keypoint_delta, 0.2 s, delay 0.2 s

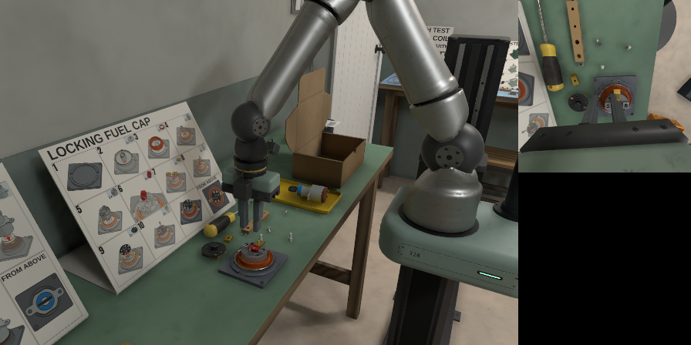R -15 449 746, 0 100 0, 89 0 -45, 20. Base. Camera 1327, 0 40 91, 100 -1 0

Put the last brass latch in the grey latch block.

R454523551498501494502500505 B500500500
